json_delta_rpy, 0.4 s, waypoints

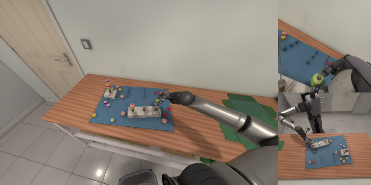R 479 -233 161, 16 47 -86, 95 -32 0, 8, tips 14 25 104, 14 53 105, 6 37 53, -8 37 47. Base. Camera 128 -21 635, 68 -16 -71, -23 -97 0

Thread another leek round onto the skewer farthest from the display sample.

{"arm": {"position": {"x": -0.3, "y": 0.1, "z": -65.9}, "rotation": {"roll": -0.1, "pitch": 0.2, "yaw": 0.0}, "grip": 0.00, "thumb": {"thumb_x": 3.1, "thumb_y": 28.4, "thumb_z": -12.8}, "index": {"index_x": 4.5, "index_y": -27.7, "index_z": -13.8}, "middle": {"middle_x": 0.0, "middle_y": 0.1, "middle_z": 0.0}, "ring": {"ring_x": 0.0, "ring_y": 0.1, "ring_z": 0.0}}, "base": {"forward": -0.1, "left": 0.0, "turn_left": 0.0}}
